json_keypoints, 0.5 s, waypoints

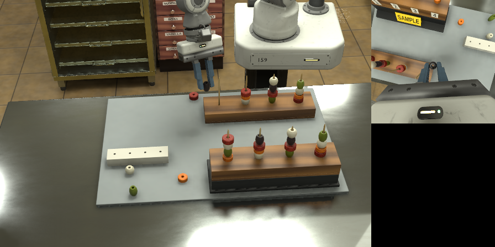R 475 -213 1051, 35 14 -93, 40 -92 1, 19. Camera 1651 -162 1930, -75 -7 -65, -6 100 -4
{"arm": {"points": [433.9, -230.1, 1162.1, 467.6, -194.9, 1050.7, 483.1, -230.5, 1051.0]}}

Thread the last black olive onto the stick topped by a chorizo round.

{"arm": {"points": [373.7, -165.1, 1190.2, 400.8, -125.2, 1078.8, 421.1, -155.5, 1078.9]}}
